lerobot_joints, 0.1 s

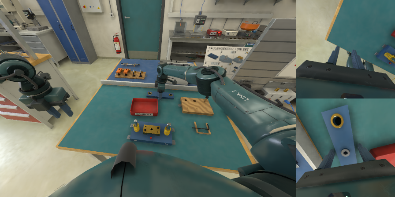R joints 83 12 -113 34 107 -70 126, 630 -196 16, 1 0 -100, -96 28 -1, 73. L joints 115 63 -115 114 -81 83 48, 410 289 182, 1 0 -100, 0 -100 0, 38. Torso joints 429. Base. Head -10 45. Camera 109 -14 517, 70 -12 -71, -17 -99 0
{"right_j1.pos": 83.0, "right_j2.pos": 12.2, "right_j3.pos": -113.2, "right_j4.pos": 33.8, "right_j5.pos": 107.2, "right_j6.pos": -70.2, "right_j7.pos": 126.4, "right_grip.pos": 66, "left_j1.pos": 115.2, "left_j2.pos": 63.3, "left_j3.pos": -115.1, "left_j4.pos": 114.2, "left_j5.pos": -81.1, "left_j6.pos": 83.1, "left_j7.pos": 48.2, "left_grip.pos": 35, "t1.pos": 429.1, "forward.pos": 0.0, "left.pos": 0.0, "turn_left.pos": 0.0, "pan.pos": -9.9, "tilt.pos": 45.0}

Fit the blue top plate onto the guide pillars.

{"right_j1.pos": 83.0, "right_j2.pos": 12.0, "right_j3.pos": -113.3, "right_j4.pos": 33.6, "right_j5.pos": 107.0, "right_j6.pos": -70.3, "right_j7.pos": 126.6, "right_grip.pos": 32, "left_j1.pos": 115.2, "left_j2.pos": 63.3, "left_j3.pos": -115.0, "left_j4.pos": 114.2, "left_j5.pos": -81.1, "left_j6.pos": 83.1, "left_j7.pos": 48.2, "left_grip.pos": 35, "t1.pos": 429.1, "forward.pos": 0.0, "left.pos": 0.0, "turn_left.pos": 0.0, "pan.pos": -9.9, "tilt.pos": 45.0}
